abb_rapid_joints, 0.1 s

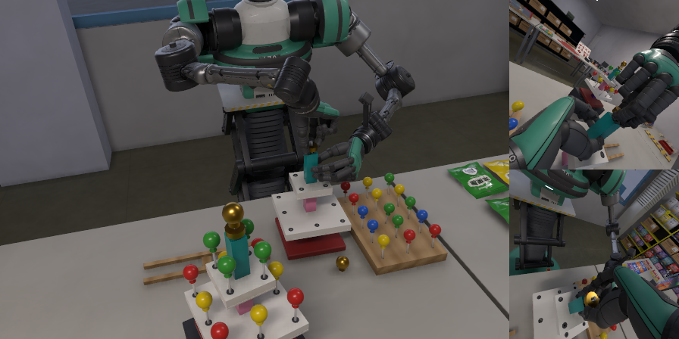R joints 95 14 -81 56 123 -97 -87, 506 -6 283, 0 0 -100, -67 74 0, 24, tips 15 27 125, 24 65 126, 6 66 125, -10 40 66, -21 39 60. L joints 29 41 -40 105 90 -22 39, 508 6 218, -5 -98 -21, -100 5 1, 21, tips 15 -28 124, 24 -63 126, 6 -64 125, -10 -43 56, -22 -42 51. Torso joints 290. Base. Camera 1254 -273 754, -82 15 -56, 21 98 -6
T_ROB_R: MoveAbsJ [94.9,14.3,-81.3,55.6,122.8,-96.9,-86.5], vmax, fine, tool0;
T_ROB_R: g_MoveTo 23.6;
T_ROB_R: Set_thumb [15.0,27.3,124.6];
T_ROB_R: Set_index [23.6,65.4,125.5];
T_ROB_R: Set_middle [6.4,66.3,125.1];
T_ROB_R: Set_ring [-9.8,40.4,65.7];
T_ROB_R: Set_little [-21.0,38.8,59.6];
T_ROB_L: MoveAbsJ [28.7,41.4,-40.0,105.5,90.0,-22.2,39.3], vmax, fine, tool0;
T_ROB_L: g_MoveTo 20.6;
T_ROB_L: Set_thumb [14.9,-27.8,124.2];
T_ROB_L: Set_index [24.1,-63.0,126.0];
T_ROB_L: Set_middle [6.0,-63.7,124.8];
T_ROB_L: Set_ring [-10.3,-42.9,56.0];
T_ROB_L: Set_little [-22.1,-42.0,50.8];
Set_torso [289.7];
Set_base [0.0,0.0,0.0];

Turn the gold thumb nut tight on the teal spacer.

T_ROB_R: MoveAbsJ [94.7,17.3,-81.5,60.2,122.9,-92.3,-80.4], vmax, fine, tool0;
T_ROB_R: g_MoveTo 5.1;
T_ROB_R: Set_thumb [18.9,63.0,108.5];
T_ROB_R: Set_index [21.6,47.7,118.7];
T_ROB_R: Set_middle [5.3,50.2,117.6];
T_ROB_R: Set_ring [-9.8,40.4,63.3];
T_ROB_R: Set_little [-21.0,38.8,57.7];
T_ROB_L: MoveAbsJ [28.6,41.4,-40.0,105.5,90.1,-22.2,39.2], vmax, fine, tool0;
T_ROB_L: g_MoveTo 5.7;
T_ROB_L: Set_thumb [16.1,-48.7,117.4];
T_ROB_L: Set_index [21.7,-49.2,121.8];
T_ROB_L: Set_middle [5.4,-55.0,121.2];
T_ROB_L: Set_ring [-10.7,-42.4,55.8];
T_ROB_L: Set_little [-21.4,-41.2,51.5];
